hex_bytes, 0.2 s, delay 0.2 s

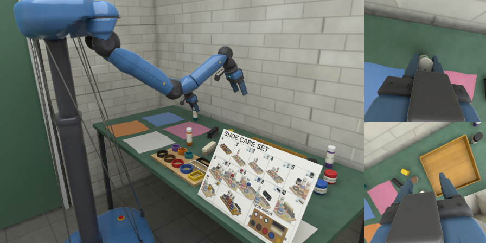R 301 336 1407, 41 90 17, 38 0 -92, 71. L 85 596 1935, 36 90 25, 57 0 -82, 35. Base. Camera 680, -1 33 94, 100 3 0

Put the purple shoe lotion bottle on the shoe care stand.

8008008008008008003EC8098007F4800800800FFF800800800
